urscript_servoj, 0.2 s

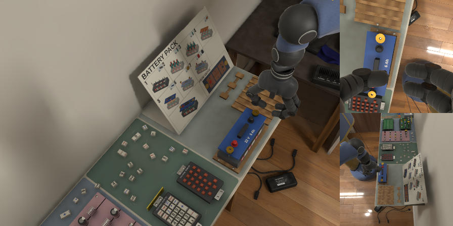R joints 118 62 -122 131 -76 4 -46, 559 -362 214, 1 1 -100, -92 -38 -1, 22, tips 0 -23 158, 15 22 160, -15 21 160. Torso joints 768. Base. Camera 263 183 1092, 47 -28 -83, -62 -78 -9
servoj([2.0600, 1.0782, -2.1340, 2.2936, -1.3246, 0.0753, -0.8026])
rq_move(218)
set_thumb([0.000, -0.023, 0.158])
set_index([0.015, 0.022, 0.160])
set_middle([-0.015, 0.021, 0.160])
set_torso([0.768])
set_base([0.000, 0.000, 0.0000])

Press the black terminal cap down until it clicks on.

servoj([2.0814, 1.0845, -2.1249, 2.3085, -1.3489, 0.1035, -0.7940])
set_index([0.015, 0.021, 0.160])
set_base([0.000, 0.000, -0.0007])
